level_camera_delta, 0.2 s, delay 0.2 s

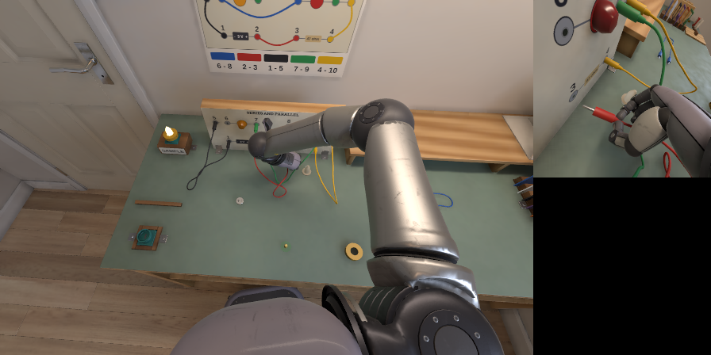R 69 639 431, -8 91 41, 97 16 -16, 0, tips 13 30 91, 16 42 92, 6 37 53, -8 36 48. Base. Head -8 60. Camera 682, 0 87 50, 100 0 0

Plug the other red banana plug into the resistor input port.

R500502502500500500501t502504498i501496498m500500502r500500502 E499500
